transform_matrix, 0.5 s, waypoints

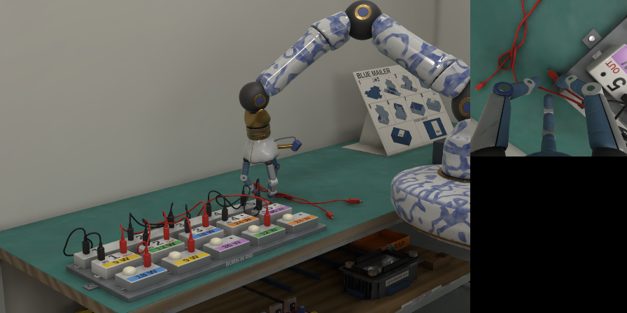R 486 265 54, 4 -19 -98, -18 96 -20, 30, tips 0 -23 146, 20 11 146, -19 11 146. Base. Camera -797 1572 599, 71 -66 -24, -69 -73 -2
matrix: -0.984 -0.176 0.040 0.486 -0.181 0.965 -0.192 0.265 -0.005 -0.196 -0.981 0.054; gripper: 0.030; thumb: 0.000 -0.023 0.146; index: 0.020 0.011 0.146; middle: -0.019 0.011 0.146
base: 0.000 0.000 0.000

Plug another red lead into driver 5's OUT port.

matrix: -0.984 -0.172 0.038 0.475 -0.176 0.965 -0.195 0.261 -0.003 -0.199 -0.980 0.030; index: 0.020 0.012 0.146; middle: -0.020 0.011 0.146
